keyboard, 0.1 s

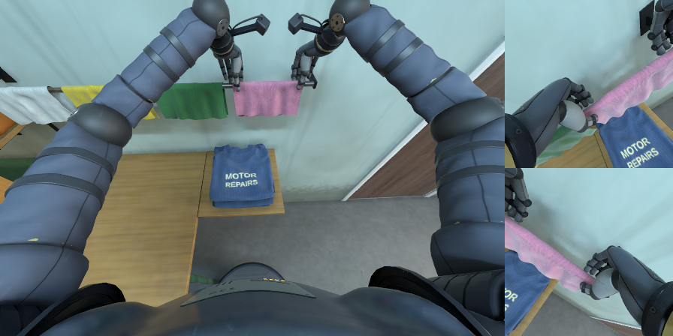R 150 289 555, -8 100 -2, -15 0 99, 23, tips 15 29 124, 21 65 125, 4 67 125, -13 65 122, -28 67 109. L -46 289 546, 8 100 0, -5 1 -100, 24, tips 15 -28 124, 21 -67 125, 4 -66 125, -12 -65 122, -27 -67 109. Base. Head -3 54. Camera 1554, 0 81 58, 100 0 0

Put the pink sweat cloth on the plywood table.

R> thumb 0 -2 1 index 0 2 0 L> x7 thumb -1 1 0
